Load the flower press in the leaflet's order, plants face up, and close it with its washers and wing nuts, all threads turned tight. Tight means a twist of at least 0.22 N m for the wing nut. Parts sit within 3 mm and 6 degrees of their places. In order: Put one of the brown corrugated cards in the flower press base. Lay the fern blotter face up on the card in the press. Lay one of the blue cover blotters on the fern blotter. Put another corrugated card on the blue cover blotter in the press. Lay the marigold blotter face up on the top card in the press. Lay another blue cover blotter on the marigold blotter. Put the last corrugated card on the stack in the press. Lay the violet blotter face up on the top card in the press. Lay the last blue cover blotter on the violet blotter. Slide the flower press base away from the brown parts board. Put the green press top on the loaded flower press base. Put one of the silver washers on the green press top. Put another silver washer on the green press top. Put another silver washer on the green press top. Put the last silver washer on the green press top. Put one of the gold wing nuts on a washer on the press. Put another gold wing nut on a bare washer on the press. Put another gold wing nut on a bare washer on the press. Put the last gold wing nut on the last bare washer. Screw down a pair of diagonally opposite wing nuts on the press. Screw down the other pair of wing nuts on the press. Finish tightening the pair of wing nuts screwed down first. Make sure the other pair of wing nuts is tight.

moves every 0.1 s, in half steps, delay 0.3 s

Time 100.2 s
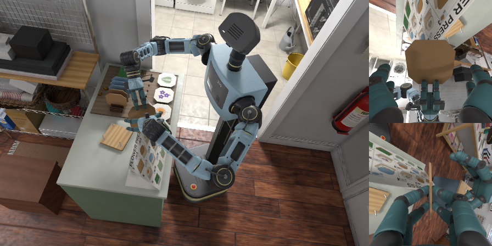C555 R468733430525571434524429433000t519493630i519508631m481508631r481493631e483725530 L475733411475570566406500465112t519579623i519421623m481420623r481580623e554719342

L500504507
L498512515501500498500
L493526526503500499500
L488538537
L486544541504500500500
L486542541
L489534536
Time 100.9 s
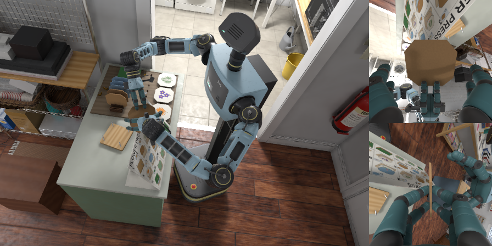C555 R467733430525571434524429433000t519493630i519508631m481508631r481493631e483725530 L474735413476570567406500465112t519579623i519421623m481420623r481580623e553720343

L493526526
L498516518
hold
hold
hold
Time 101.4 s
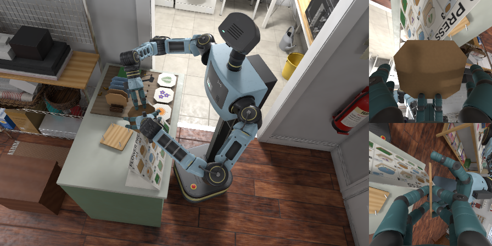C555 R467733430525571434524429433000t519493630i519508631m481508631r481493631e483725530 L471742419476569568406501466112t519579623i519421623m481420623r481580623e549724346

hold
Lt500489507i500511507m500511507r500489507
Lt500498502i500505503m500505503r500495503
Lt500497502i500504503m500504503r500496503
Lt500499501i500501501m500501501
Lt500494503i500507503m500507503r500493503
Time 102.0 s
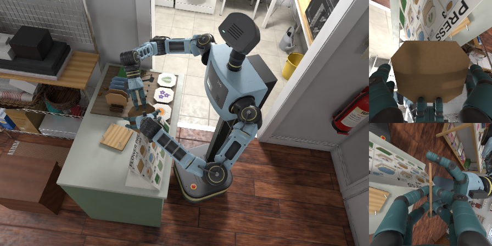C555 R467733430525571434524429433000t519493630i519508631m481508631r481493631e483725530 L471744421476569568406501466112t519579623i519421623m481421623r481579623e549724347

Lt500493503i500510504m500510504r500490504
hold
hold
hold
hold
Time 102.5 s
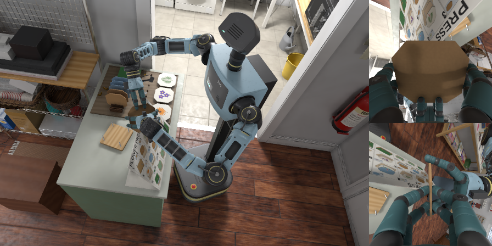C555 R467733430525571434524429433000t519493630i519508631m481508631r481493631e483725530 L471744421476569568406501466112t519573627i519427627m481426627r481573627e549724347

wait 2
Rt500506497i500489494m500490495r500510495
Rt500501500i500501500m500501500r500501500
Rt500498500i500502500m500502500r500498500
Rt500496500i500504500m500504500r500496500
Rt500492500i500507500m500507500r500492500
Rt500492500m500506500r500492500
Rt500495500i500504500m500504500r500495500
Rt500499500
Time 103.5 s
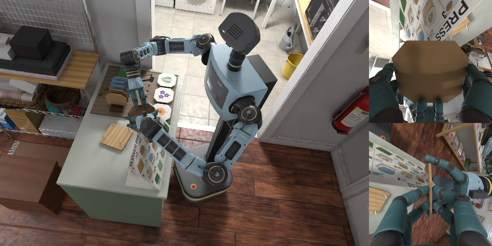C555 R467733430525571434524429433005t519490631i519511631m481511631r481490631e483725530 L471744421476569568406501466112t519572627i519427627m481427627r481573627e549724347

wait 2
R501494506
R498484515
R491472532501498503500
R488466552504494505500
R487478572511484512500 L508502491494498498500
R491502589522472521500 L516504475485496493500
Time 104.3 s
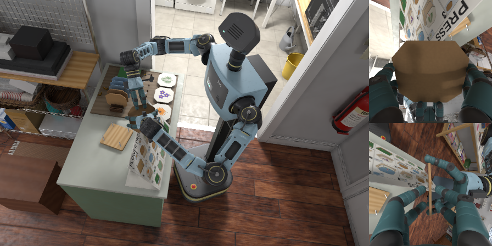C555 R467732431525571434524429433016t519484631i519516631m481516631r481484631e483725530 L471744421476569568406501466112t519572627i519427627m481427627r481573627e549724347

R494526603531460529500 L529508450474494488500
R497546609540452535500 L543514421461492480500
R498556615545446538500 L554518397449490475500
R500560616546444539500 L563520379441488470500
R501562619545444541500 L562518371437488469500
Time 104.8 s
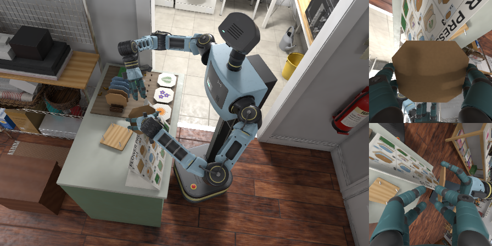C555 R465729442525577441536436432016t519484631i519516631m481516631r481484631e484720536 L472744419476572565407501464112t519572627i519427627m481427627r481573627e550723345

R501564619545444541500 L560514372437488469500
R502560613545448538500 L553508379440488471500
R501554603540452535500 L543502390445488475500
R501542581532462528500 L534496408455490481500
R502530556523474519500 L525496431466492486500
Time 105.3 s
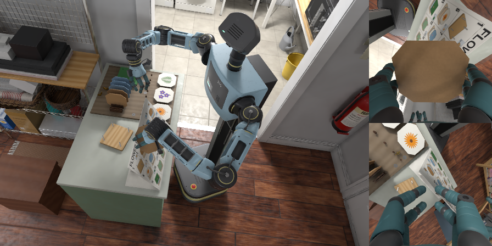C555 R464742468515596476575473440016t519484631i519516631m481516631r481484631e487717545 L483749395488594531410503456112t519572627i519427627m481427627r481573627e555714340

R503518533514484511500 L517496454478496491500
hold
hold
R502500504
hold
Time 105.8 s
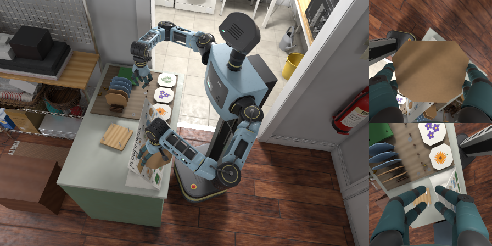C555 R463751483501600498590498457016t519484631i519516631m481516631r481484631e492716552 L490749377499600503414501450112t519572627i519427627m481427627r481573627e557710339

hold
hold
B500500498
B500499492
B500497482
B500496472
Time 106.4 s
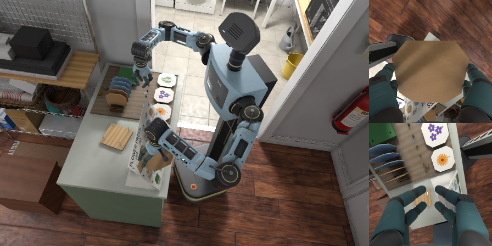C555 R463751484500600499591500458016t519484631i519516631m481516631r481484631e492716553 L490749375500600500414500450112t519572627i519427627m481427627r481573627e556709339

R501500505500500500500 B501495464
B501493456
B501492447
B500491440
B500491434
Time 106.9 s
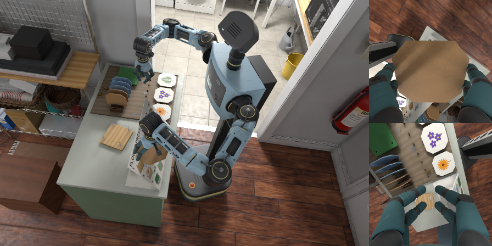C555 R465751495500600500587500451016t519484631i519516631m481516631r481484631e499716561 L483749384500600501410500457112t519572627i519427627m481427627r481573627e546710343

B501490429
Lt500496502m500509504r500493503 B501489425
B501488421
B500488419
B500488418
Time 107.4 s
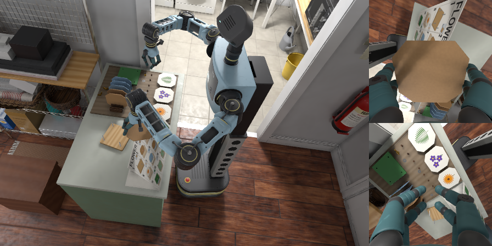C555 R472751522500600500576500435016t519484631i519516631m481516631r481484631e522716582 L468749410500600500403500476112t519572627i519427627m481427627r481573627e518709359

R504498498 B501488419
B501488420
B500489423
L502500498 B500489426
B501490431
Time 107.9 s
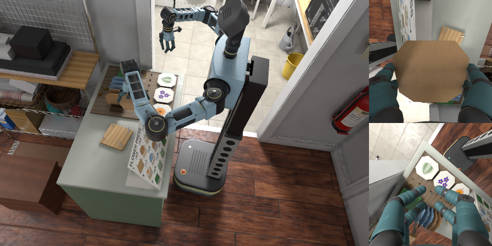C555 R496751561500600500550500414016t519484631i519516631m481516631r481484631e559716601 L455749457500600500400500509112t519573627i519427627m481427627r481573627e488709389

B501491436
B500492443
B500493450
B501494458
B501495467
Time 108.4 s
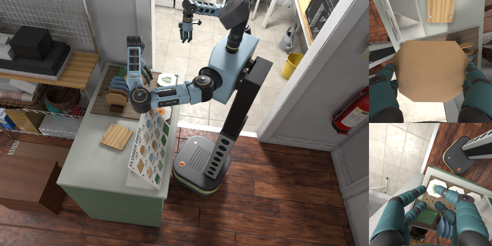C555 R524751586500600500525500403016t519484631i519516631m481516631r481484631e595716607 L457749497500600500406500535112t519573627i519427627m481427627r481573627e470709422

B500496476
B500498485
hold
hold
L495500494 B500500500
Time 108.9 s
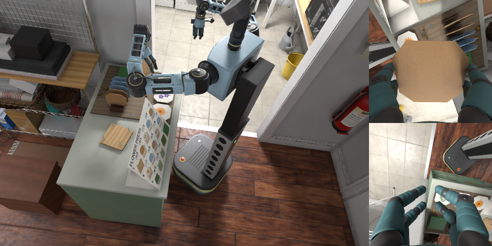C555 R541751596500600500511500401016t519484631i519516631m481516631r481484631e615716607 L462749518500600500412500548112t519573627i519427627m481427627r481573627e464710442

L469502489500498500500
L442510479500496500500
L423532452500494500500
L416556422500494500500
L420578395501492502500
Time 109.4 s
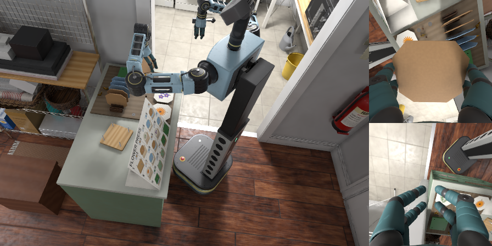C555 R542751597500600500510500400016t519484631i519516631m481516631r481484631e616716607 L462749519501600500413500549112t519573627i519427627m481427627r481573627e464710443

L425590379501492502500
L432596373501492502500
L435598371499492503500
L435600371499492503500
L436600373499492503500
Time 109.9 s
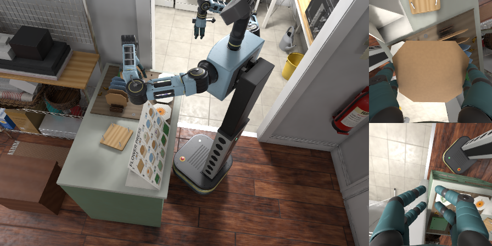C555 R542751597500600500510500400016t519484631i519516631m481516631r481484631e616716607 L447758507501600500411501546112t519573627i519427627m481427627r481573627e466712431

L441598373498492501500
L449598376498492501500
L460596381499492503500
L473594388499492503500
L484592391499492503500
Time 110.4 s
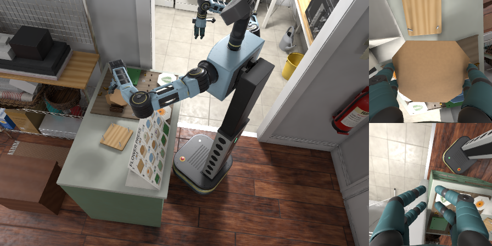C555 R543751597500600500510500400016t519484631i519516631m481516631r481484631e616716607 L432780480501600500409501541112t519573627i519428627m481427627r481573627e473713416

L490590395501492502500
L493586400501494502500
L494580406501494502500
L495564426
L496546445499496503500
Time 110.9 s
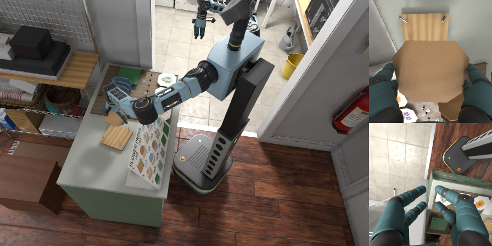C555 R542751597500600500510500400016t519484631i519516631m481516631r481484631e616716607 L426800458501600500407501536112t519573627i519428627m481427627r481573627e477714409

L499526469
hold
L503502494
hold
hold
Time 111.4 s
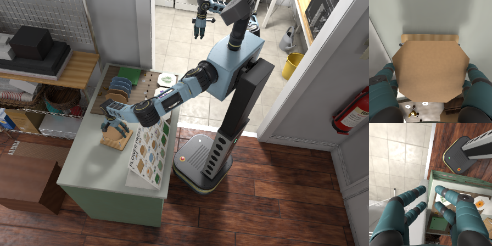C555 R542751597500600500510500400016t519484631i519516631m481516631r481484631e616716607 L425812444500600501406500533112t519573627i519428627m481427627r481573627e479715407

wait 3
L501498502
L502496504
hold
hold
Lm500508503r500491504
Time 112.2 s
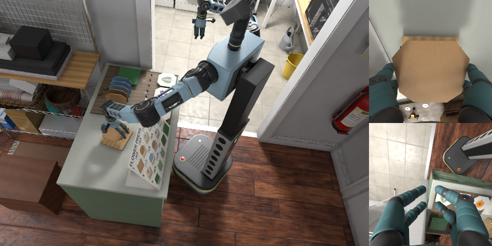C555 R542751597500600500510500400016t519484631i519516631m481516631r481484631e616716607 L425813443500600500405500533112t519573627i519428627m481427627r481573627e479715407

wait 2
L504502498499500498500
L504506500
L504510500
L504512500499502498500
L504512500
L502512499
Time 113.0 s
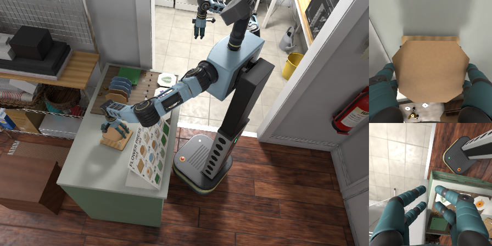C555 R542751597500600500510500400016t519484631i519516631m481516631r481484631e616716607 L425813443500600500405500533112t519573627i519427627m481427627r481573627e479716408

L502516499
L503520501
L503528501
L502536499
L502544499
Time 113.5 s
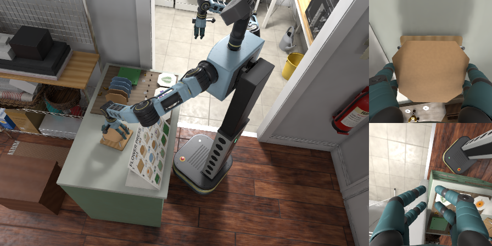C555 R542751597500600500510500400016t519484631i519516631m481516631r481484631e616716607 L425816443501600500406501533112t519573627i519427627m481427627r481573627e478717409

L504546498t500497502i500506503m500506503r500494503
L504538498t500499501i500502501m500502501r500498501
L502526499t500501499i500499499m500499499r500501499e493512517
L503514501t500503498i500497498m500497498r500503498
Lt500505496i500495496m500495496r500505496
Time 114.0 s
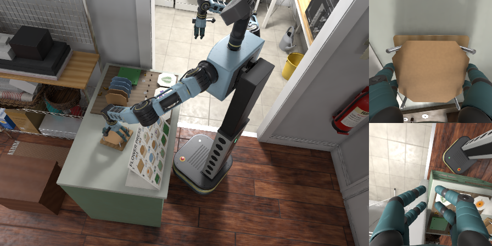C555 R542751597500600500510500400016t519484631i519516631m481516631r481484631e616716607 L425823443502600500406502533112t519573627i519427627m481427627r481573627e477722412

Lt500505496i500494496m500494496r500505496
L502496499i500496498m500496498
L502488499i500498499r500502499
L502472499
L503446501
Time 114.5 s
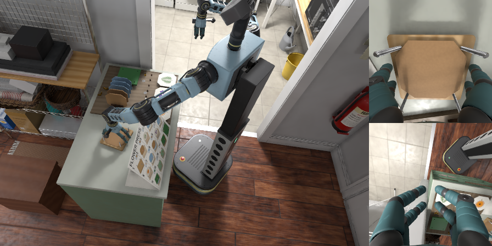C555 R542751597500600500510500400016t519484631i519516631m481516631r481484631e616716607 L425827443501600500406501533112t519577624i519424624m481423624r481577624e476723414

L504422503
L504402512500498500500
L506392529t500501499i500498499m500499499r500501499
L507392562499496498500
L511398594499496498500
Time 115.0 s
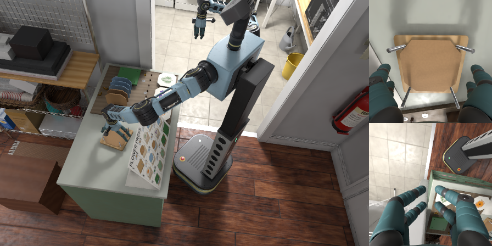C555 R542751597500600500510500400016t519484631i519516631m481516631r481484631e616716607 L425822443501600500406501533112t519580622i519421623m481420623r481580623e477719411

L513404624499494498500
L519410644500492500500
L529418654500492500500
L539428658500492500500
L555444658500492500500e462514578
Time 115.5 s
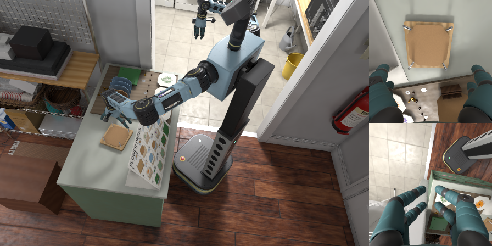C555 R542751597500600500510500400016t519484631i519516631m481516631r481484631e616716607 L426800456501600499405501531112t519580622i519419622m481419622r481581622e477713409

L571458657500492500500
L581468656500492500500
L589476654502494499500
L591484649503494501500
L593496643503494501500
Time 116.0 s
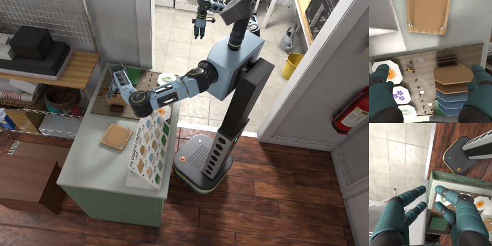C555 R542751597500600500510500400016t519484631i519516631m481516631r481484631e616716607 L434787487501600499403501525112t519580622i519419622m481419622r481581622e470716421

L593514630503492501500
L592530617502492499500
L591546606
L593554600502494499500
L591558597501494502500
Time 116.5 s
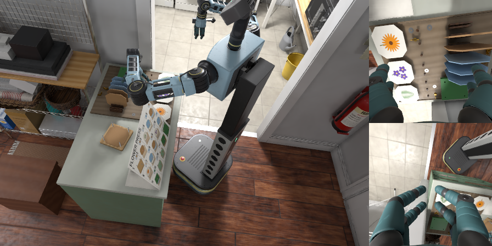C555 R542751597500600500510500400016t519484631i519516631m481516631r481484631e616716607 L449784513500600499402500521112t519580622i519419622m481419622r481581622e466721441

L590560595501494502500
L592562594501494502500
L591562592503494501500
L590562595503494501500
L588562592503494501500
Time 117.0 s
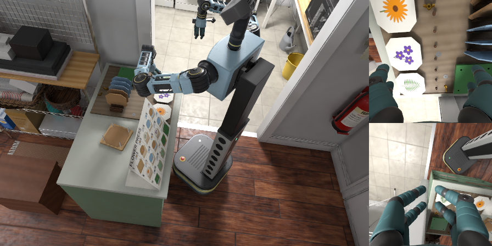C555 R543751597500600500510500400016t519484631i519516631m481516631r481484631e616716607 L469795537500600499401501516112t519580622i519419622m481419622r481581622e470729461

L585558589503494501500
L578554581
L562542562503496501500
L545530544
L525516523
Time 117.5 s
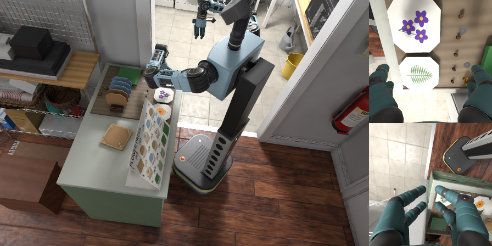C555 R543751597500600500510500400016t519484631i519516631m481516631r481484631e616716607 L484806554500600499401501512112t519580622i519419622m481419622r481581622e481736481

hold
hold
hold
hold
hold
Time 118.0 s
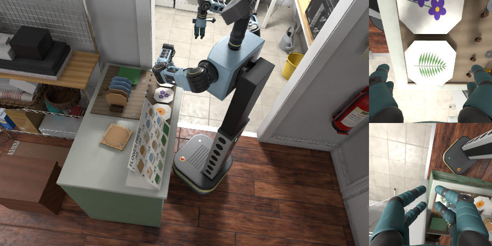C555 R543751597500600500510500400016t519484631i519516631m481516631r481484631e616716607 L495814565500600500400500510112t519580622i519419622m481419622r481581622e491738491

hold
hold
L497500495
hold
hold
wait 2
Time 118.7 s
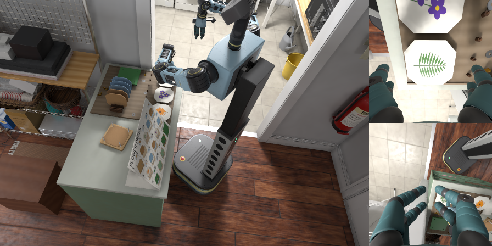C555 R543751597500600500510500400016t519484631i519516631m481516631r481484631e616716607 L495814565500600500401500510112t519580622i519419622m481419622r481581622e491738491

L501514497
L504532498
L504552498
L504562498
L504560498501498502500
L502550499
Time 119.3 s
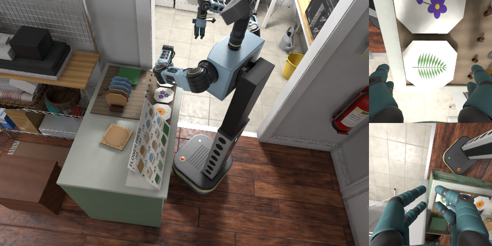C555 R543751597500600500510500400016t519484631i519516631m481516631r481484631e616716607 L495817565500600500401500510112t519580622i519419622m481419622r481581622e491738491

L501534497
Lt500495504i500504502m500507504r500494504
Lt500489508i500510506m500513508r500488508
Li500513507
Lt500499500i500505502m500503501r500498501
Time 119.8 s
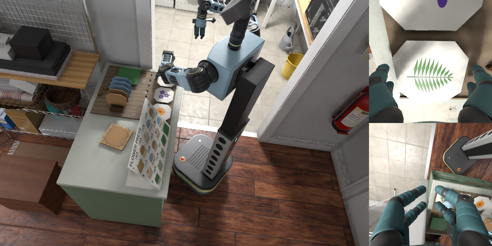C555 R543751597500600500510500400016t519484631i519516631m481516631r481484631e616716607 L495827565500600500400500509112t519580622i519419622m481419622r481581622e498741495

Lt500498500i500506503m500506503r500496502
Lm500507503r500494502
hold
Lt500497501i500505502m500506502
hold
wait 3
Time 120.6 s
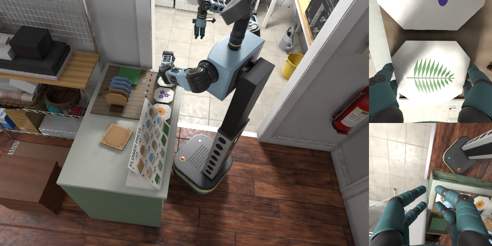C555 R543751597500600500510500400016t519484631i519516631m481516631r481484631e616716607 L495828565500600500400500509112t519573626i519427626m481427626r481573626e499741495

L501498497r500495502
L501490497
L500476496
L500454496
L495432491
L483418475500502500500
L464412458
L439414430499504498500
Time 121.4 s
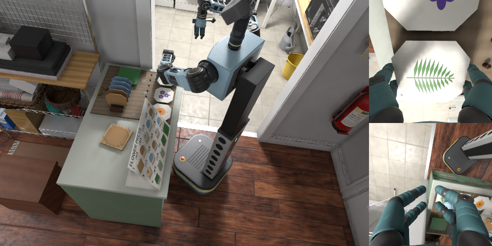C555 R543751597500600500510500400016t519484631i519516631m481516631r481484631e616716607 L495824565499600500400499509112t519573626i519427626m481427626r481573626e497741494

L419418409499506498500
L405422392499508498500
L400422385499508498500
L398424382497508499500
L398424382497508499500t500496502i500504502
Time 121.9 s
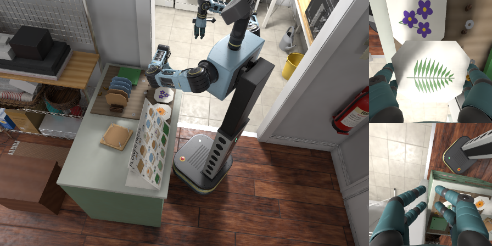C555 R543751597500600500510500400016t519484631i519516631m481516631r481484631e616716607 L485807555499600501401499512112t519573626i519427626m481427626r481573626e482736481

L396424383497508499500
L397426380
L398432377499506498500
L400444374499508498500
L406462364497508499500
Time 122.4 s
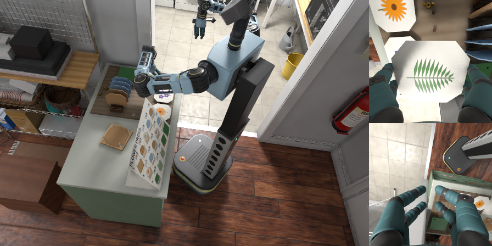C555 R543751597500600500510500400016t519484631i519516631m481516631r481484631e616716607 L465793532499600501401499517112t519573626i519427626m481427626r481573626e469728458

L413480358498508501500
L418498351498508501500
L421508349
L424512346500508500500
L427514346
